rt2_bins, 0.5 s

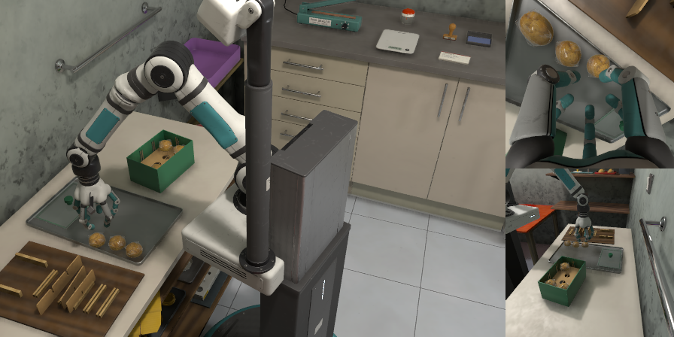R 521 202 89, -1 0 -100, 99 -12 -1, 58, tips 0 -37 147, 35 -12 147, 21 30 147, -22 30 147, -35 -11 147. Base. Camera -548 920 1223, 45 -65 -62, -82 -57 0

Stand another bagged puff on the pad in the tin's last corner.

0 125 150 111 127 126 126 161 128 128 128 128 128 128 128 128 128 128 128 128 128 128 128 128 128 128
